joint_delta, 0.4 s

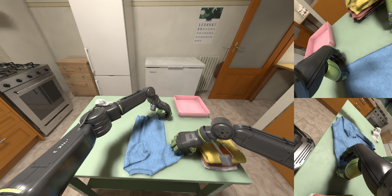R joints 61 66 -72 126 93 -56 -32, 346 -163 816, 2 0 -100, 12 99 0, 33, tips 15 22 125, 21 70 125, 4 71 125, -12 72 122, -28 74 109. L joints 78 0 -78 45 99 -63 -47, 571 -97 816, 0 1 -100, -9 100 1, 34, tips 15 -22 124, 21 -71 125, 4 -71 126, -12 -72 121, -28 -74 110. Torso joints 326. Base. Camera 110 0 1311, 81 2 -58, 2 -100 0

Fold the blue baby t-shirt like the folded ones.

R498499498497498500498496t500505500i500497501m500496501r500495500l500494500 L496497500494499502496494t500495500i500505500m500506500r500504500l500505500 B500500500
